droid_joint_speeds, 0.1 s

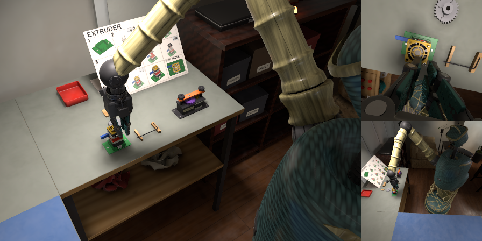R joints 147 24 12 114 -41 -43 -106, 678 -275 102, 1 0 -100, -70 -71 0, 14. Torso joints 557. Base. Camera 293 447 895, 17 -71 -68, -97 -26 2

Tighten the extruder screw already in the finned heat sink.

[-0.10, 0.47, 0.34, 0.03, -0.61, -0.34, -1.78, 0.87, 0.000, 0.000, 0.000, 0.00]
